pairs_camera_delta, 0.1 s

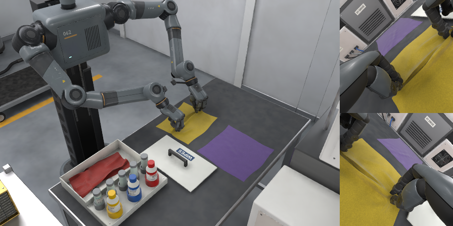R 35 70 1530, 6 80 60, 87 25 -42, 0, tips 15 35 123, 24 49 124, 6 50 124, -14 42 57. L 142 -15 1635, 3 81 59, -66 -43 62, 0, tips 17 -38 121, 23 -47 124, 6 -42 121, -14 -42 56. Base. Camera 1039, 0 -78 -63

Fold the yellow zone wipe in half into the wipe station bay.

R: position x=+1 y=-6 z=-3 thumb thumb_x=+4 thumb_y=+26 thumb_z=-11 index index_x=-1 index_y=-12 index_z=-6 middle middle_x=+0 middle_y=-10 middle_z=-6 ring ring_x=+0 ring_y=+0 ring_z=+0 | L: position x=+0 y=-5 z=-5 thumb thumb_x=+3 thumb_y=-18 thumb_z=-8 index index_x=-1 index_y=+12 index_z=-5 middle middle_x=+0 middle_y=+6 middle_z=-4 ring ring_x=+0 ring_y=+0 ring_z=+0 | base forward=+0 left=+0 turn_left=+0.0
